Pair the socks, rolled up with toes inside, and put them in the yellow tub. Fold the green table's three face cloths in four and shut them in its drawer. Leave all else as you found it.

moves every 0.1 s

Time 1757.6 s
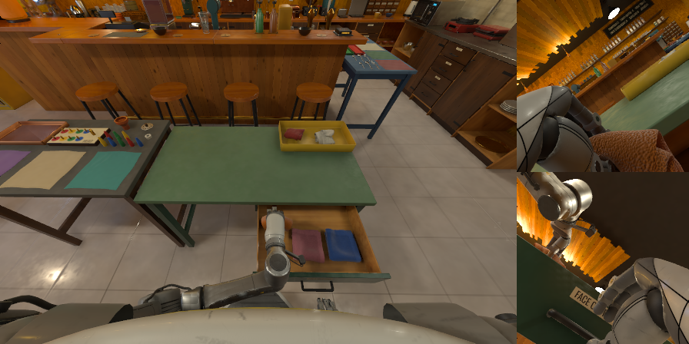C550 R558705259500533595500405533030t515528634i525574635m506574635r489575631e594638211 L518670331500579561499561421009t515469636i526444636m506443636r489447632e434647252 E500550

Lt503474492
Lt503474492
Lt503474492
Lt503474492
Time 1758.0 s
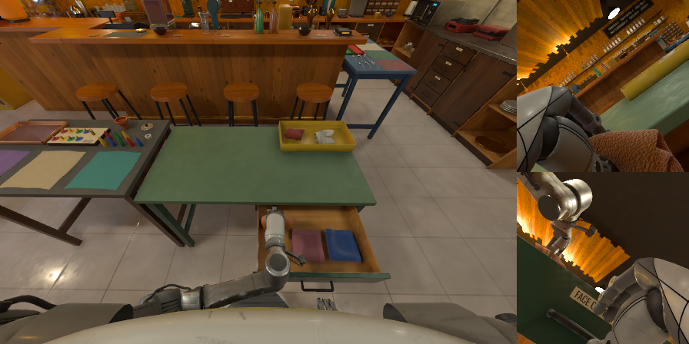C550 R558705259500533595500405533030t515528634i525574635m506574635r489575631e594638211 L518670331500579561499561421009t515469636i526444636m506443636r489447632e434647252 E500550

Lt503474492
Lt503474492
L499500501t503474492
L499501505499500500500t503474492
L499502509498500500500t503474492
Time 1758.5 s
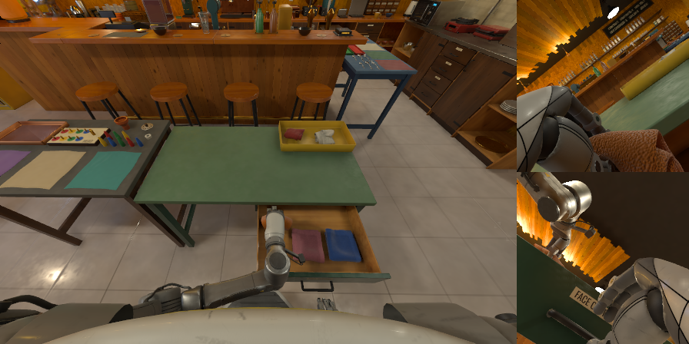C550 R558705259500533595500405533030t515528634i525574635m506574635r489575631e594638211 L518670333500579561499561421009t515469636i526444636m506443636r489447632e434647253 E500550

L499504512t503474492e501498510
L498506513498499499500t503474492
L498508512497499499500t503474492
L498509509497500500500t503474492
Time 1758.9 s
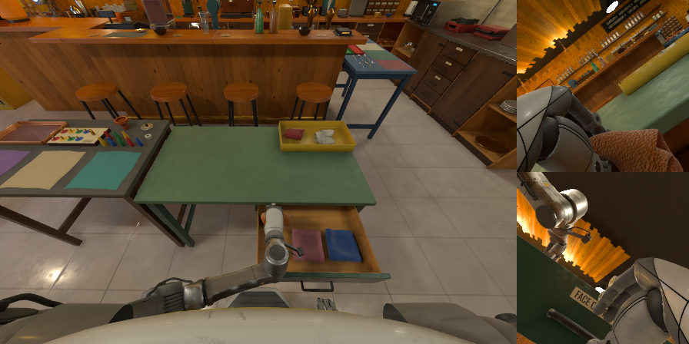C550 R558705259500533595500405533030t515528634i525574635m506574635r489575631e594638211 L517673338500581558500558419009t515469636i526444636m506443636r489447632e435647256 E500550

L499510505497500500500t503474492
L499511500496500500500t503474492
L499512495495500499500t503474492
L499513492494500500500t503474492
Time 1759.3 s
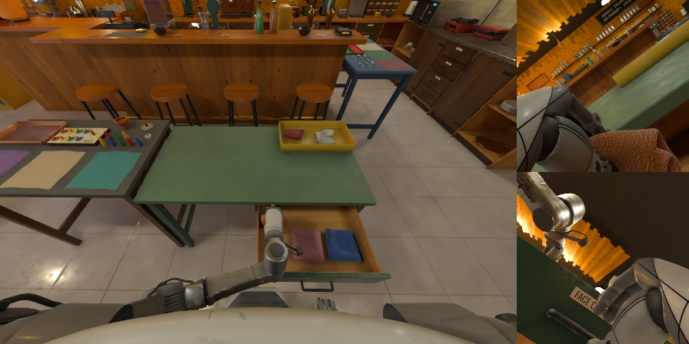C550 R558705259500533595500405533030t515528634i525574635m506574635r489575631e594638211 L517679338500584554500554416009t515469636i526444636m506443636r489447632e436647256 E500550

L499512490494500500500t503474492
L499512489494500500500t503474492
L499511489494500500500t503474492
L500511489494500500500t503474492e500501496
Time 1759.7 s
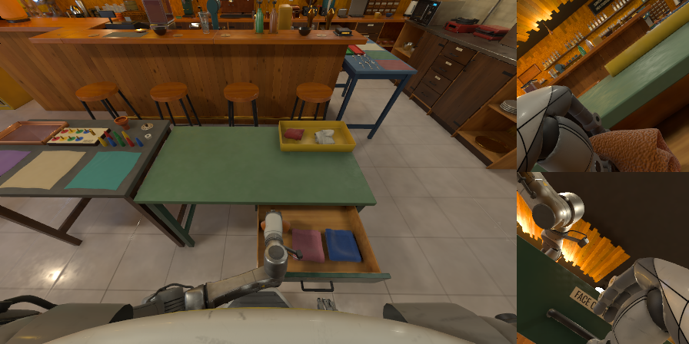C550 R558705259500533595500405533030t515528634i525574635m506574635r489575631e594638211 L517684333500588547500547412009t515469636i526444636m506443635r489447632e437647252 E500550

L500510488494500500500t503474492
L499510488494500500500t503474492
L499510488493500500500t503474492
L499510488493500500500t503474492
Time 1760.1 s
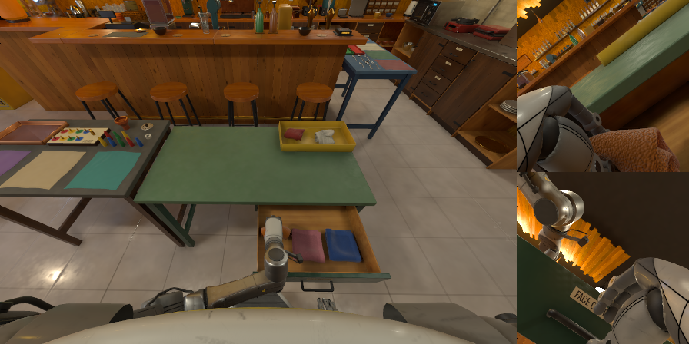C550 R558705259500533595500405533030t515528634i525574635m506574635r489575631e594638211 L517689328500592539500539408009t515469636i526444636m506443635r489447632e437648250 E500550

L500510488494500500500t503474492
L500511488494500500500t503474492
L499511489493500500500t503474492
L499510489493500500500t503474492
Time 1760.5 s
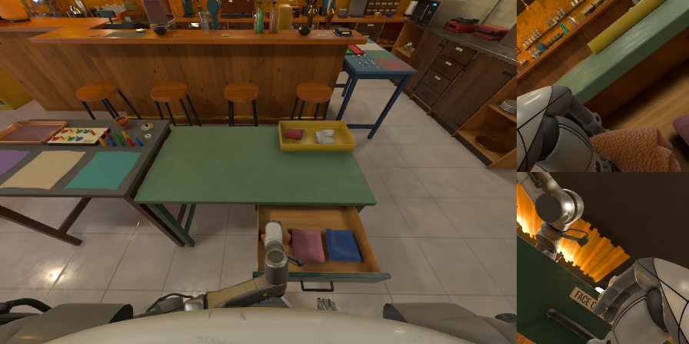C550 R558705259500533595500405533030t515528634i525574635m506574635r489575631e594638211 L518694323500595531500531405009t515469636i526444636m506443635r489447632e438648247 E500550

L499510489493500499500t503474492
L500511489493500500500t503474492
L499512490493500500500t503474492
L499511491494500500500t503474492
